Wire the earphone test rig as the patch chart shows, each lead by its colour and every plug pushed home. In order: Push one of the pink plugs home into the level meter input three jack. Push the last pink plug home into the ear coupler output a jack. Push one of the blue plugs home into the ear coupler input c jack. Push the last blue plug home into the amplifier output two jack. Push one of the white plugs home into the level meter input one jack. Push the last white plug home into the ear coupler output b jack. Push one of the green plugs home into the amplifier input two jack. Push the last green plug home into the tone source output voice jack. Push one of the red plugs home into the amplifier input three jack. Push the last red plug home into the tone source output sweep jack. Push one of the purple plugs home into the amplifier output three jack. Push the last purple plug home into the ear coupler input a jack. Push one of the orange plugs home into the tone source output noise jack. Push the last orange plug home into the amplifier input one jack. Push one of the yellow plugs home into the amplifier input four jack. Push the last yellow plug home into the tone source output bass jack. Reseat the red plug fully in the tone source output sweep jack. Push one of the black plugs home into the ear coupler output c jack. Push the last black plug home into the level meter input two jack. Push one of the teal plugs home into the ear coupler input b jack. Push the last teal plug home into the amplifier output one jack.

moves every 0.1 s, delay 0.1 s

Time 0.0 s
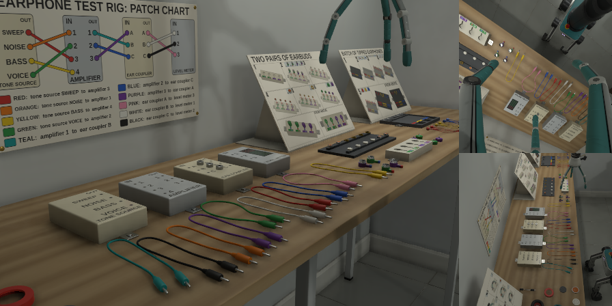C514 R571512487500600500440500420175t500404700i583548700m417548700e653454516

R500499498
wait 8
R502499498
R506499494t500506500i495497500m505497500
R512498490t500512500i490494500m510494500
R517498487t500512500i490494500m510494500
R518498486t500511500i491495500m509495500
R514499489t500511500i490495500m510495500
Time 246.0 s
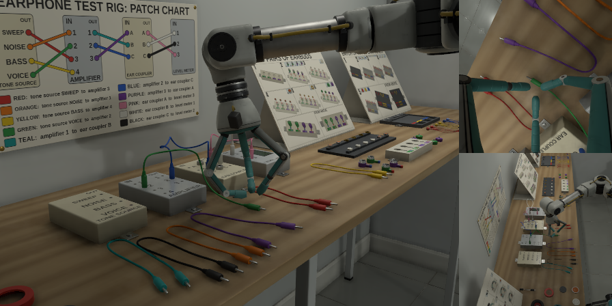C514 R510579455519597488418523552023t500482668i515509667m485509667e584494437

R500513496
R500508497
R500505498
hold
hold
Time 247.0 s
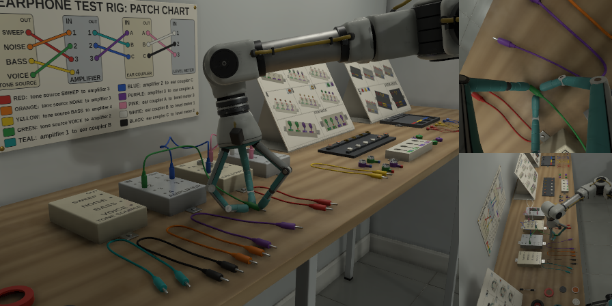C514 R510584453519598489417522551019t500481667i512507667m488507668e584496437

Ri496498500m505498500
Ri499500500m501500500
Rt500504498i497498498m504498498
hold
Rm504498498
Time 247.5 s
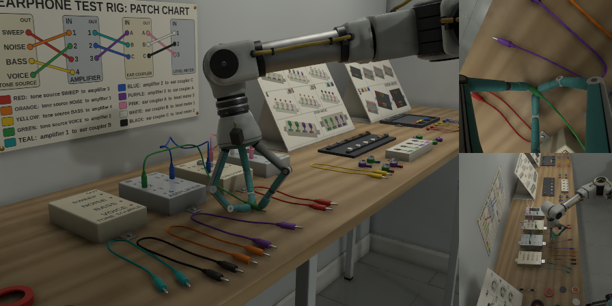C514 R511585453519598489417522551015t500481666i510505667m490505667e584496437

Rt500504499i496498498m504498498
Ri495498498
Rt500505498m505497497
Ri494497497m506496497
hold
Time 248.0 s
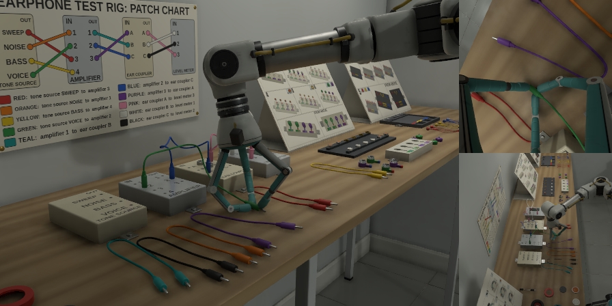C514 R511585453519598489417522551014t500481666i510505666m491505666e584496437

Rt500506498i493496496m507496496
hold
Rt500507497i492496495m508495495
hold
hold
R500499499t500508498i491495495m510495495
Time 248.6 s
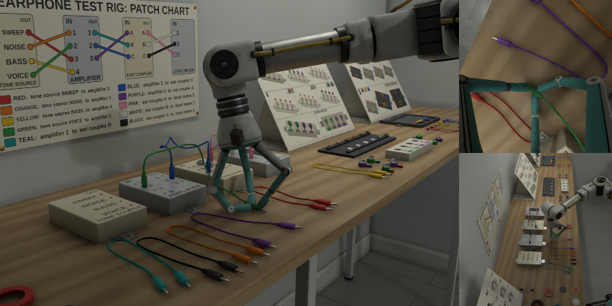C514 R511585453519598489417522551012t500482664i509505665m491504666e584496437

R499496499i490494495m511494494
R499491498t500508497i489494494
R497485498500500501500t500508497m511494493
R494475496502500503500t500508496
R490465495504501505500e506487500
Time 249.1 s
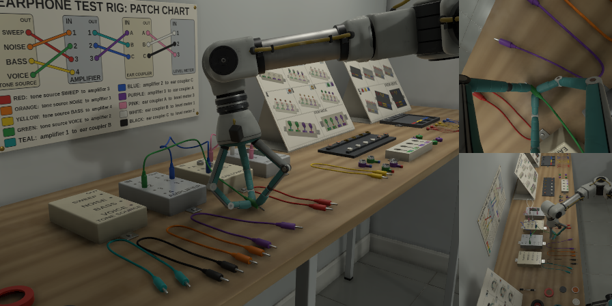C514 R510582453519598489417522551011t500484665i509504665m491504666e584496437

R484456493506502508500e510484499
R479449492507502510500e510483499
R475444490508502512500e509485499
R473442489509503513500e510483498
R471443489510503514500
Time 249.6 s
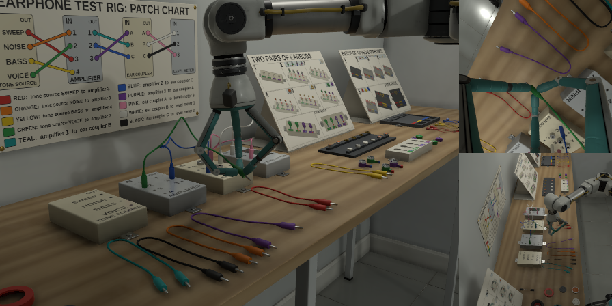C514 R502565451507600497416507554010t500484665i509504665m491504666e588490436

R469445488510503515500
R466452486511503515500
R461461485511503516500
R454473482512503517500
R449483480513504518500
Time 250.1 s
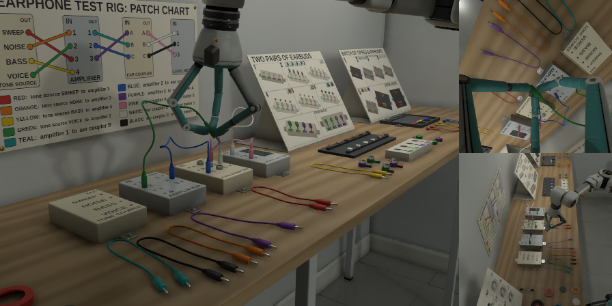C514 R488546448487598512420483557010t500484665i509504665m492504666e589485436

R444492478514504519500
R442498478514504520500t500509495i490495495m510495495e478507502
R444503478513503519500
R449508480512503518500
R458516484510502514500
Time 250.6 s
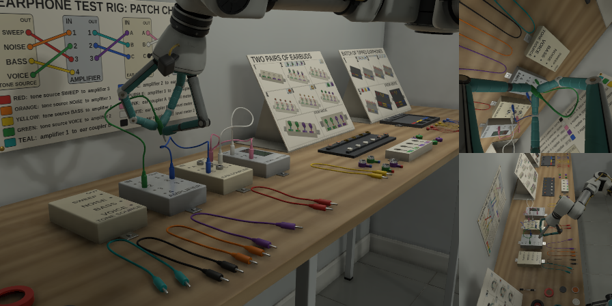C514 R465544442465589530431454555010t500484665i509504666m491504666e581486437

R468524489507501511500
R479533494
R487539498502500504500
R493541500
R496540501e498520499
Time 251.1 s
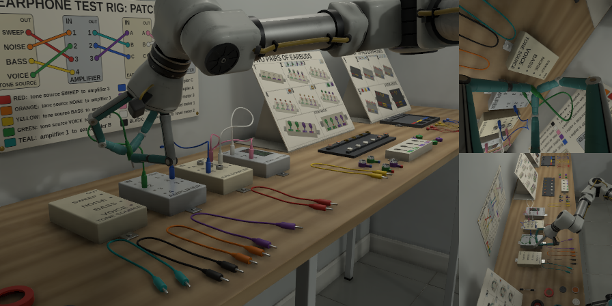C514 R453554439456582537437442552010t500484665i509504666m491504666e573494437

R498533500501500501500e499516499
R499527500e500512499
R499519499e501509500
R500512499
hold
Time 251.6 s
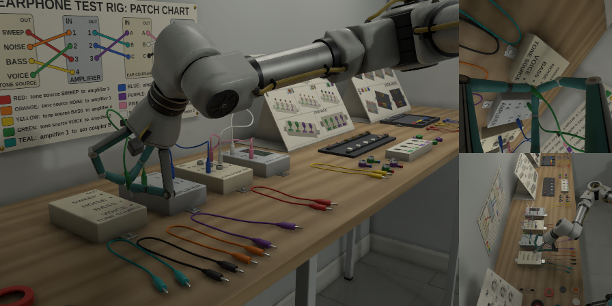C514 R452566440455581538438441552010t500484665i509504666m491504666e572500437

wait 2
R500499499
hold
R499500500
R499500501500500501500
R498502502
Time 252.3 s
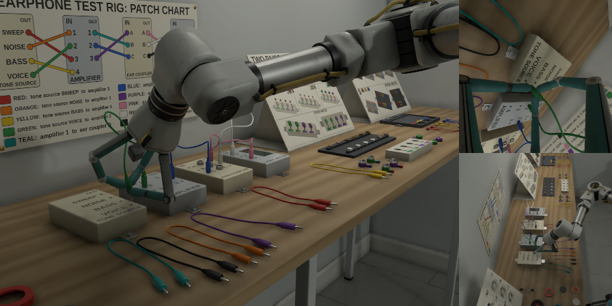C514 R452568440455581538438441552010t500484665i509504666m491504666e572501437

R497504502501500502500t500509494m510495495
R498505501
R499506499
R501505498
R503504496
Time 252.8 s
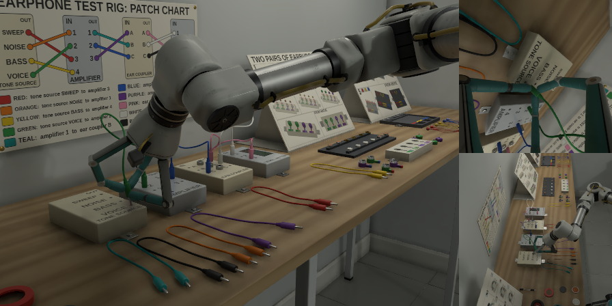C514 R451570441454580539439440552010t500484664i509505666m492504666e572502437

R504503495
R505504495
R504505496
R503507497
R501506498
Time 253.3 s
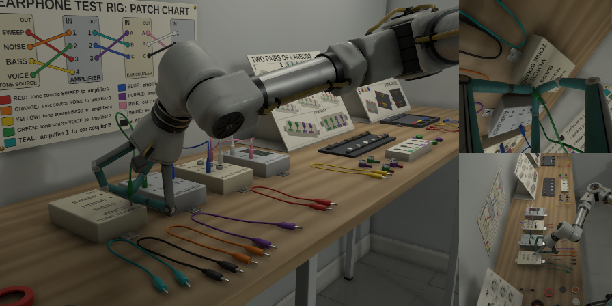C514 R452572440454580539439440552007t500487662i507504665m493504665e573503437

R500506499
R500505499
Rt500504498
hold
hold
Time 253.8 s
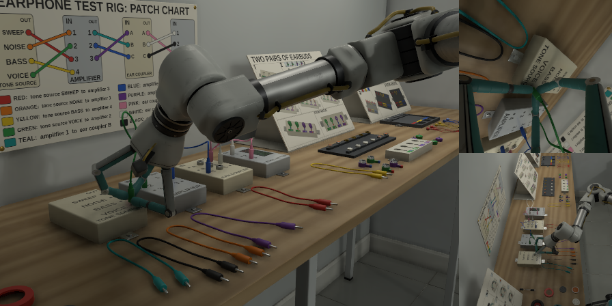C514 R452573440454580539439440552006t500488662i507504665m493504665e573504436

R500503499
hold
R500504499
R500504499
hold
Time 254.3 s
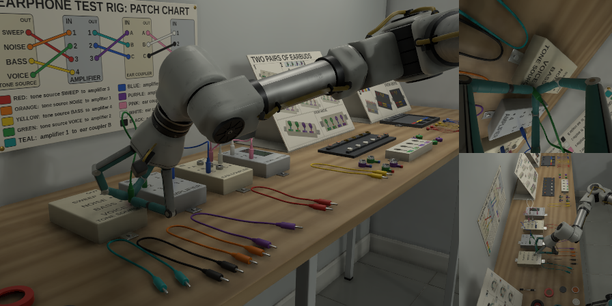C514 R452573440454580539439440552006t500488661i507505665m493505665e573504436

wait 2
R501502499t500503500i491495496m509495495
R501501499
R502501500
R502501501
R502501502
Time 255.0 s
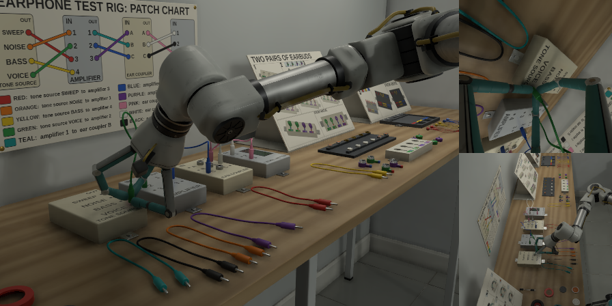C514 R452573440454580538439440552006t500488662i507505665m493505665e573504436

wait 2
R501501501500500500500
R501502500
R500503499
R499503498
R499504498
R500505499
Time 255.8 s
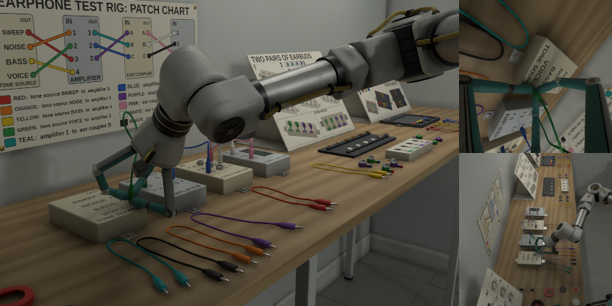C514 R452573440454580538439440552006t500488662i507505665m493505665e574504436

R500505499i490495495m510495495
hold
hold
R500499499
hold
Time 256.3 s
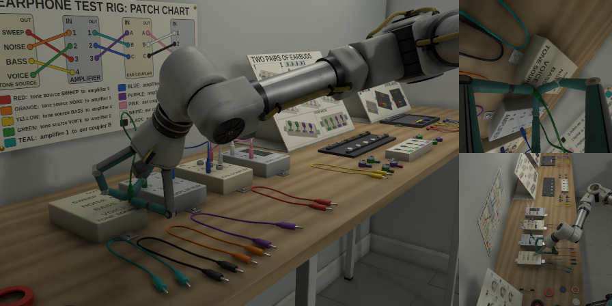C514 R452573440453580538439440552006t500489662i507505665m493505665e573504436

hold
hold
R500499499
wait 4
R500499499
Rt500503500i490495494m510495494
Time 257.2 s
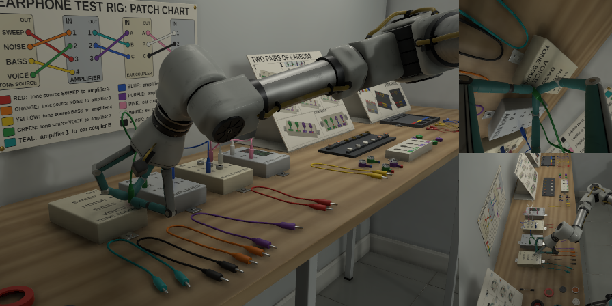C514 R452573440454580538439440552006t500488663i507505665m493505666e573504436

hold
hold
R500500499t500502499i494497496m507497496
R500503499t500500499i499499500m501499500
R500505499t500499500i501500500m499500500
Rt500498500i501501500m499501500
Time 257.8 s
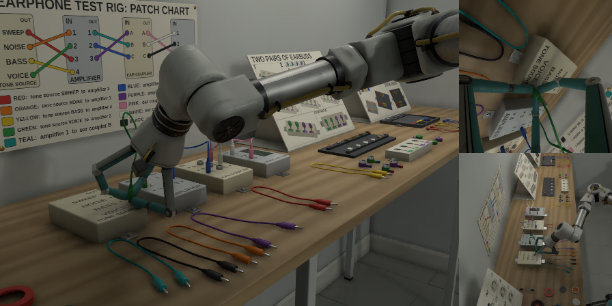C514 R452573440454580538439440552008t500487662i508505666m492505666e573505436

Rt500497501i501501500m499501500
Rt500496502i502501500m498501500
Rt500493503i503502500m497502500
Rt500492503i502501500m497501500
Rt500492503
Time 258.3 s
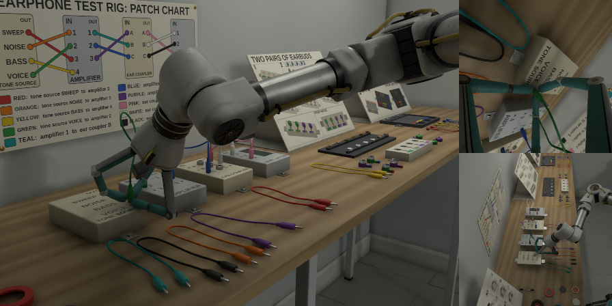C514 R452574440454580538439440552012t500487661i511507666m490507666e573505436

Rt500492504
Rt500491504
R501501498t500491504
R501501498t500490505
R501500498
R501499498500500499500t500491505
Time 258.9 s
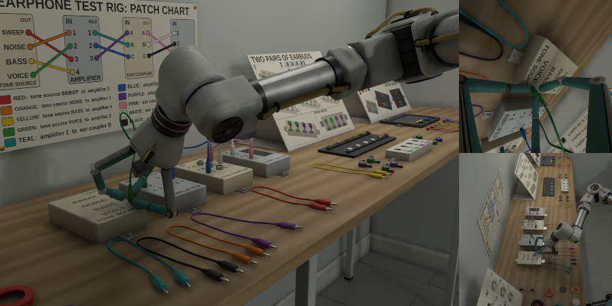C514 R452573440454580538439440552017t500484662i512507666m488507666e573504436

R502497498497500497500
R502495497494500493500
R503492496491500488500
R503490496489500486500
R503489496490500486500t500499501
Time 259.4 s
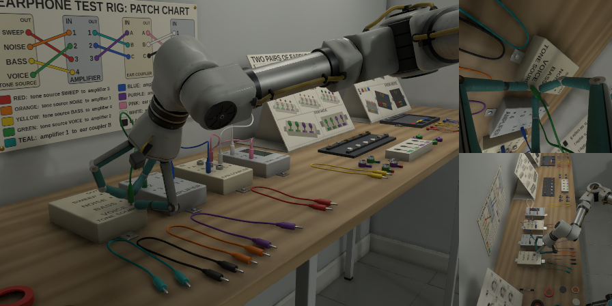C514 R453572439459585534435447555021t500477665i512507666m488507666e571502437

R502490495491500489500t500504499i504502500m497502500
R502493496t500505500i504502501m496503501
Rt500505501i504502502m496502501
Rt500502501i502501501
hold
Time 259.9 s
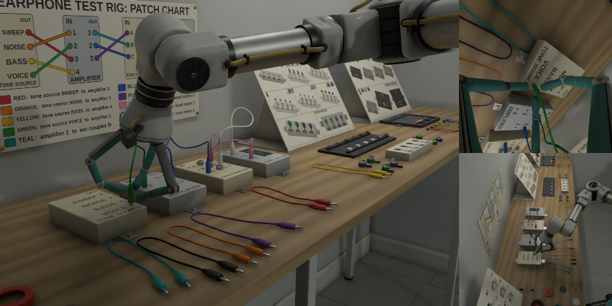C514 R455570438471593524429462560025t500481667i516509667m484510667e566497436

R500498499
hold
Rt500504500i496498500m504498500
hold
Rt500504500i496498500m504498500
Rt500504500i496497500m504497500
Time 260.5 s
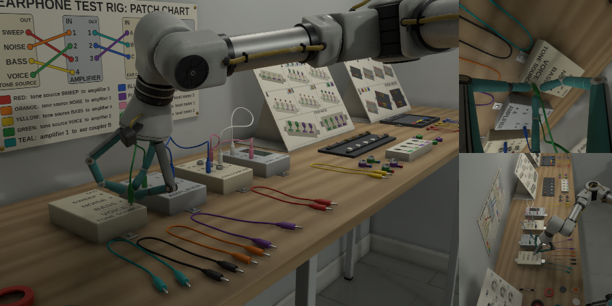C514 R455570438471593524429463560017t500485667i513508667m487507667e566497436

Rt500504500i496497500m504497500
Rt500504500i496497500m504498500
Rt500504501i500500501m501500500
Rt500502498i496498497m505498497
Rt500507495i489494493m511494493
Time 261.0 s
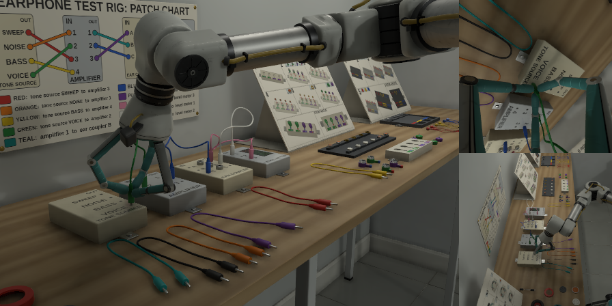C514 R455570438471593524429463560008t500491667i510505668m490505668e566497436

Rt500507494i488493492m512493492
Ri488494493m512494493
Rt500506496i487494492m513494492
hold
Rt500506496i486493491m514493491
Ri485493491m515493491
Rt500507497i484492490m516492490
Ri483492489m516492489
Rt500507497m517492489
R500500498
R500501498
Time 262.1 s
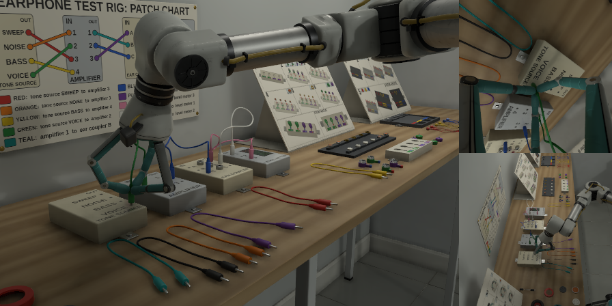C514 R455570438471593524429463560004t500494663i509504666m492504666e566497436

R500504498t500506497
R501506498e501501500
R501509498
R501512498
R501514498
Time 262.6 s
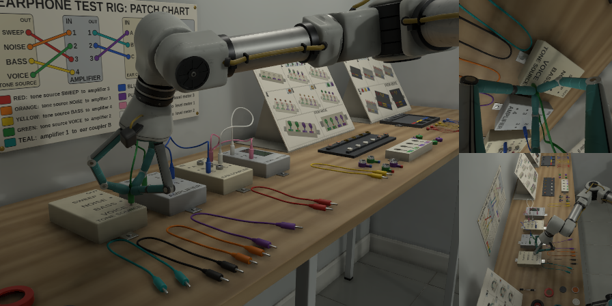C514 R455570438471593524429462560004t500494663i509505666m492505666e566497436

R501515499t500506498i481491488m518491488
R502515499m519490488
Rt500509495i482489489m519489488
R502510498
hold
hold
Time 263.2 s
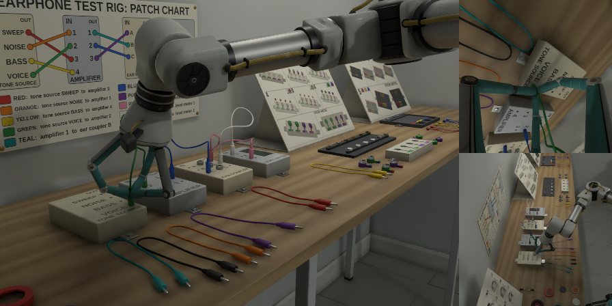C514 R455572438471592524429462560004t500495662i509506665m491506665e566498436

R502508498t500506497i488493494m512492494
R502506498t500501500i497498500m503498500
R502504498t500499500i500500501m500500501
R501501499t500498500i501500500m499500500
R501496499t500496501i501500500m499500500
R500488499t500497500i501501499m499501499
R500484499t500491502i506504500m493504500
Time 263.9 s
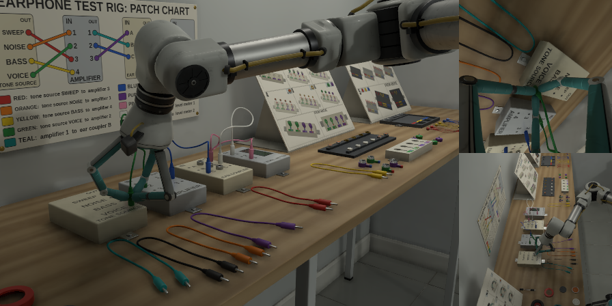C514 R455573438472593524429463560008t500493662i511507666m489506666e566498436

R500482499499500499500t500485504i513507501m488507501
R499483500495500494500t500480509i515508505m485508505
R498484501490500488500t500480523i515508520m485509520
R496486502487500484500t500483532i509505529m490506529e466482494
R496487501485500482500t500487523i508505522m492505522
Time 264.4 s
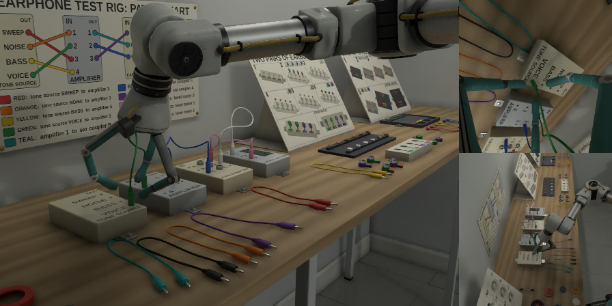C514 R455567438476595520427468561051t500469675i528516675m472516675e564495436

R496487500485500482500t500486510i514508512m486508512
R497488500487500484500t500486503i514508505m486508505
R498492499490499489500t500490501i510506502
R499495499
hold
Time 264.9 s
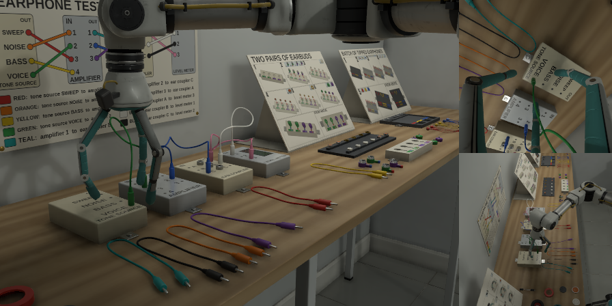C514 R455564438498600502423497564097t500445700i548527700m452528700e549489433

R500498498500500499500
hold
hold
R500498499
R500496499
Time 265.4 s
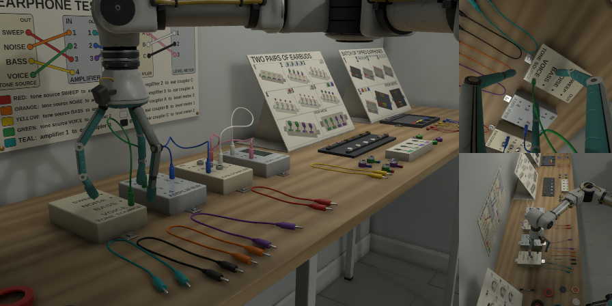C514 R455563437500600500423500564099t500444699i548528699m452528700e548489432

R500494499
R500493499
R501492499
R501492499
R501491499
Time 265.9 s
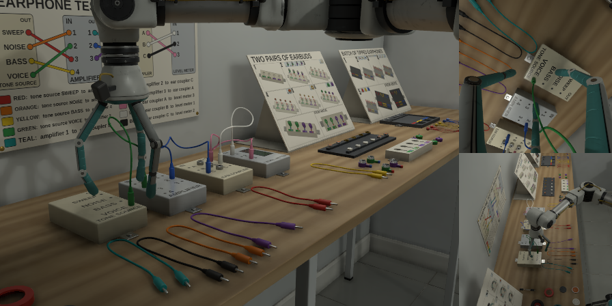C514 R455562437500600500423500564099t500444699i548528699m452528700e548488432

R500491498
R500491498
R500491498
R500491499
R500491499
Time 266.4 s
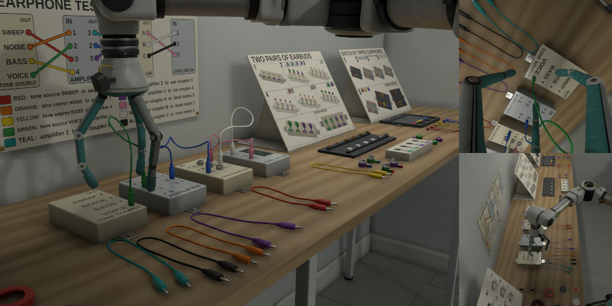C514 R455559437500600500423500564099t500444699i548528699m452528700e548487432

R500491499
R500491498
R500490498
R500490498
R500491499
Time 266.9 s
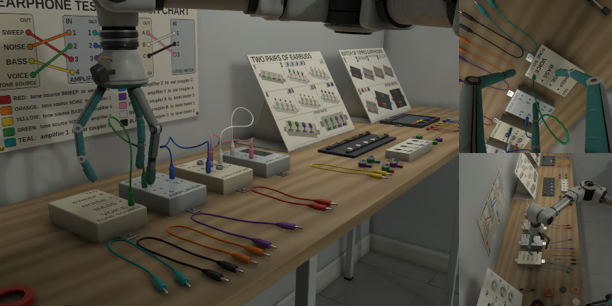C514 R455555437500600500423500564099t500444699i548528699m452528700e548486432

R500491499
R500491499
R500491499
R501491498
R501491498e499494499
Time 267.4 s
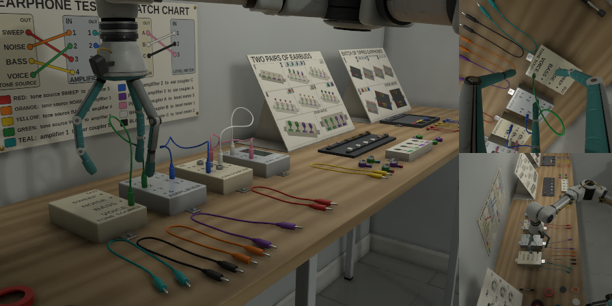C514 R455552438500600500423500564099t500444699i548528699m452528700e547485432

R501491498
R500491499
R500491499
R500492499
R500492498
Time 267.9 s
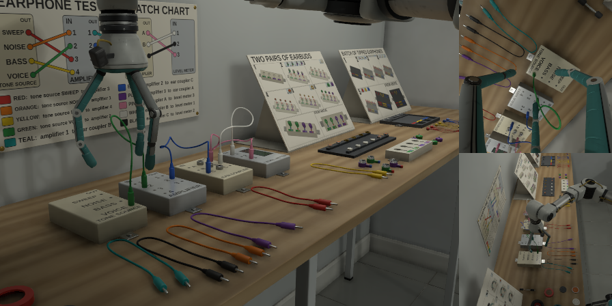C514 R455549438500600500423500564099t500444699i548528699m452528700e547482431

R500493498
hold
hold
hold
R500494498t500503500i498498500m502499499
R500488498t500509500i493496500m506496499
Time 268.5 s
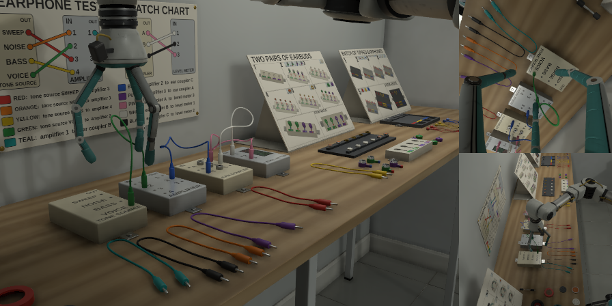C514 R455548437500600500423500564098t500445699i548528699m452528700e547482431

R501477499t500512500i490494500m510494500
R502467499t500512493i489494496m511494496
R508461501t500512480i490494485m510494486
R516460504499500499500t500512470i490494473m510494474
R529465509499499498500t500511477i491495474m509494474
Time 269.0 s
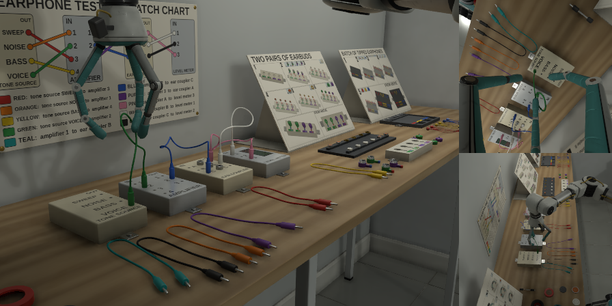C514 R457536438500600500423500564055t500467678i530517683m470517684e548477431

R541473513498499497500t500511489i491495484m508495483e530491507
R553482517497498497500t500510498i491495495m508495494e541494509
R561489519497498496500t500505500i495497499m505497499
R566492521497498496500t500505500i495497500m504498500
R569495521497498495500t500501500i499500500m501500500
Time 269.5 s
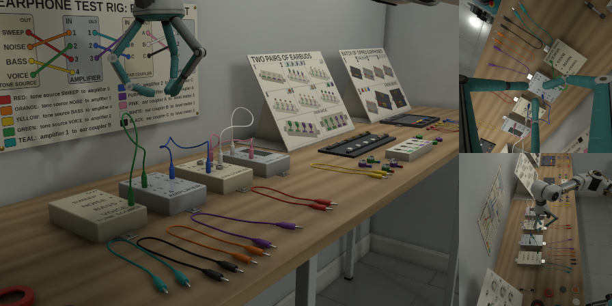C514 R477529445504600497422505562029t500480667i518511668m481511667e564475434

R568498521497498495500t500505497i494497497m506497497
R566501521497498495500t500501500i498499500m502499500
R563507520497498496500t500503499i497498499m503498499
R558515518497498496500t500507497i492495496m507496496
R553526517497498496500t500499501i501500501m500500501e541513499
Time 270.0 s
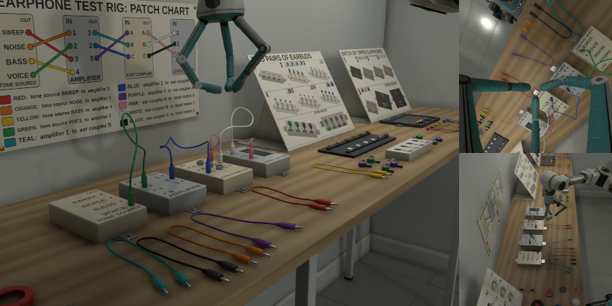C514 R501530453508599493421511560020t500484666i514508666m485509666e580477436

R549535515498498496500
R546542514498498496500
R545544513
R545546513498499497500
R544547513498499497500
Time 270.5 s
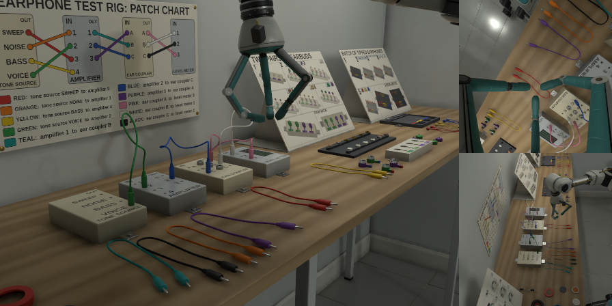C514 R522547459513599490420517557022t500482667i515509668m485509667e598485435

R544547513498499497500
R543546513498498497500
R540542512
R535536510499499498500
R527528508
